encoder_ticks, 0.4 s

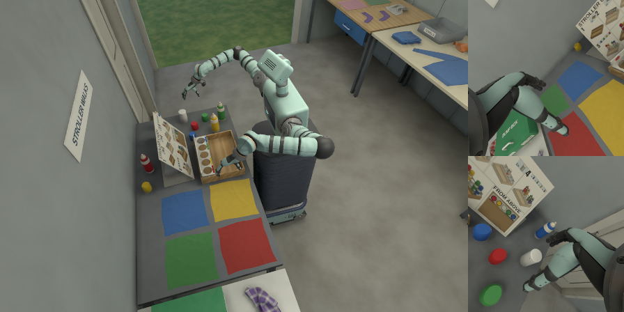R joints 52 96 -48 103 97 -60 46, 508 -425 240, 0 0 -100, 100 0 0, 81, tips 13 -11 103, 18 89 104, 3 90 106. L joints 29 125 -9 117 128 -66 49, 414 379 397, 0 0 -100, -100 0 0, 81, tips 13 10 103, 18 -89 104, 3 -90 105. Torso joints 271. Base. Camera 497 1088 1356, -10 -63 -77, -97 24 -7
2643,3135,1503,3222,3149,1364,2571,81,13,-11,103,18,89,104,3,90,106,2383,3471,1944,3375,3501,1295,2601,81,13,10,103,18,-89,104,3,-90,105,271,0,0,2048

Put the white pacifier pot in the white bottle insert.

2631,2994,1517,2988,3264,1394,2201,81,13,-11,103,17,90,104,3,91,106,2382,3471,1944,3374,3501,1295,2601,81,13,10,103,18,-89,104,3,-90,105,271,0,0,2048
